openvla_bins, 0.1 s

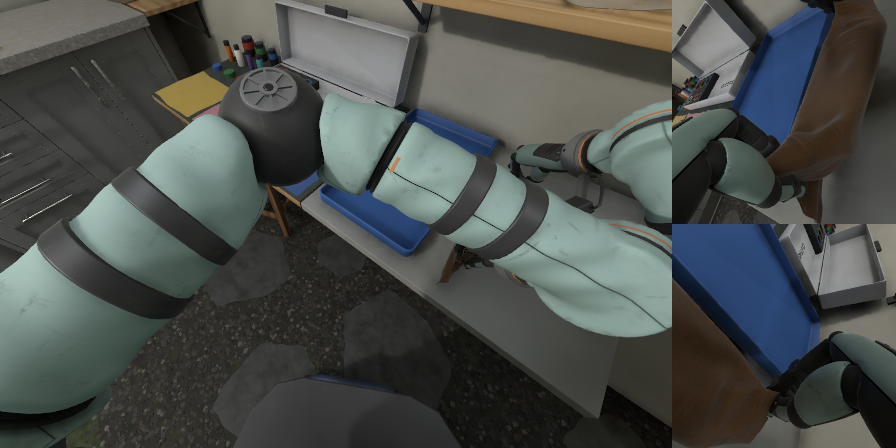R 355 -84 470, 33 36 87, -53 -69 48, 0, tips 11 34 104, 19 42 106, 6 38 103. L 215 54 394, 4 55 84, 17 82 -54, 1, tips 11 -29 105, 18 -42 105, 4 -43 106. Base. Head 9 41. Camera 455, -4 -55 -83

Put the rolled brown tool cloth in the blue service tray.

124 126 130 128 128 126 0 128 128 128 128 128 128 128 128 128 125 126 130 128 127 126 0 128 128 128 128 128 128 128 128 128 128 128 128 128 128
